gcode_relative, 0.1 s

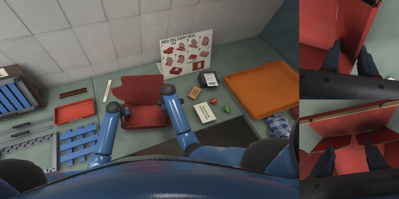R 462 -127 88, 2 0 -100, -100 2 -2, 59. L 458 119 60, 27 -14 -95, 1 99 -15, 36. Base. Head -5 61. Camera 90 -4 889, 49 -4 -87, -8 -100 0

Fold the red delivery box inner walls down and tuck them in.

T1 G91 G1 X0.0 Y0.0 Z0.0 A0.0 B0.0 C0.0 S60.0
T2 G91 G1 X4.7 Y8.4 Z-11.3 A1.9 B-3.6 C0.0 S0.0
